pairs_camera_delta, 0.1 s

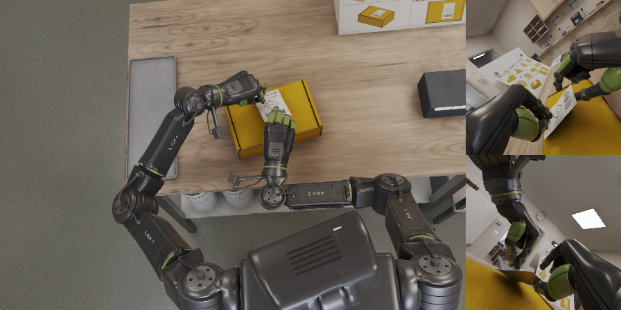R 115 -105 1282, 17 -68 71, -2 -72 -69, 10, tips 15 28 124, 15 64 125, 7 43 74, -10 40 66, -21 39 60. L 73 -153 1316, 46 11 88, -78 53 34, 0, tips 14 -43 121, 24 -50 126, 5 -50 126, -10 -42 60, -21 -40 55. Base. Camera 2179, -10 -32 -94

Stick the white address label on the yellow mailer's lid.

R: position x=+2 y=+8 z=+10 rotation rx=+0.0 ry=+0.1 rz=+0.0 grip=-1 thumb thumb_x=+0 thumb_y=+0 thumb_z=+0 index index_x=+0 index_y=+0 index_z=+0 middle middle_x=+0 middle_y=+0 middle_z=+0 ring ring_x=+0 ring_y=+0 ring_z=+0 little little_x=+0 little_y=+0 little_z=+0 | L: position x=+16 y=-3 z=+6 thumb thumb_x=-1 thumb_y=+1 thumb_z=+0 index index_x=-1 index_y=+0 index_z=+0 middle middle_x=+0 middle_y=+0 middle_z=+0 ring ring_x=+0 ring_y=+0 ring_z=+0 little little_x=+0 little_y=+0 little_z=+0 | base forward=+0 left=+0 turn_left=+0.0
